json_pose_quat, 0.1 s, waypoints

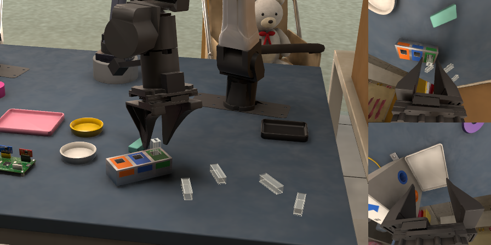R 395 -295 120, 2 -3 -100, -5 100 -3, 75. L 373 228 53, 19 17 -97, -71 71 -1, 32. Camera 1201 522 485, -87 -26 -42, -30 95 3
{"right": {"position": [0.395, -0.295, 0.120], "rotation": [0.011, -0.024, 1.000, -0.014], "gripper": 0.075}, "left": {"position": [0.373, 0.228, 0.053], "rotation": [0.121, -0.380, 0.916, 0.044], "gripper": 0.032}}

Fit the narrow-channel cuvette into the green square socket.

{"left": {"position": [0.373, 0.228, 0.065], "rotation": [0.125, -0.381, 0.915, 0.045]}}
